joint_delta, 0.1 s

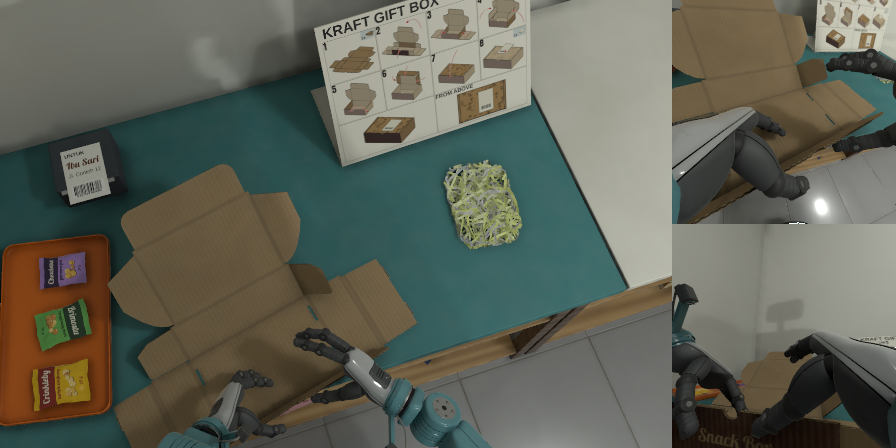R joints -3 17 -22 99 135 -23 -85, 429 -46 103, 37 85 -39, 73 0 69, 96, tips 15 -10 123, 21 106 124, 4 106 125. L joints 11 19 -31 111 32 -67 58, 395 33 46, -23 -67 -70, -94 -4 34, 88, tips 18 -9 123, 21 -98 126, 3 -124 119. Torso joints 330. Base. Camera 185 -13 1338, 36 -12 -93, -30 -95 0

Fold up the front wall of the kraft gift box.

R499502500504500502503499t501501500m500500500 L503498500489508494501501t500500500i500500500m495499500 B500500500
